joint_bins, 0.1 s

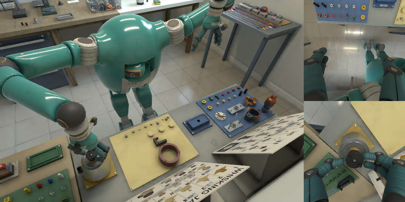R joints 116 92 -87 106 -77 84 167, 487 -347 107, 0 0 -100, 62 78 -1, 42, tips 0 -31 129, 12 28 130, -12 28 131. L joints 110 116 -38 135 -43 108 -32, 259 314 274, 0 0 -100, 0 -100 0, 126, tips 0 75 145, 12 -74 147, -12 -74 147. Torso joints 389. Base. Camera 849 -295 709, -61 32 -72, 46 89 1

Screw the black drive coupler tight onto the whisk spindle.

128 128 129 128 128 128 120 85 128 129 128 128 128 128 128 128 128 128 128 128 128 128 128 128 255 128 128 128 128 128 128 128 128 128 128 128 128 128
